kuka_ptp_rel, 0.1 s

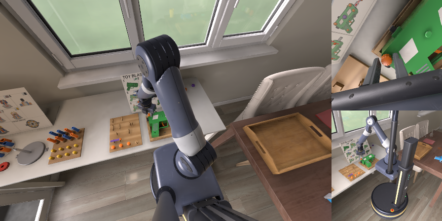R joints -24 45 101 0 34 57, 428 165 823, 1 0 -100, -55 -84 0, 29. Torso joints 507. Base. Head -13 58. Camera 8 139 1519, 52 -12 -85, -23 -97 0

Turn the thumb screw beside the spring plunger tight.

PTP_REL {A1 0.05, A2 -0.02, A3 0.00, A4 0.10, A5 0.00, A6 -13.02}
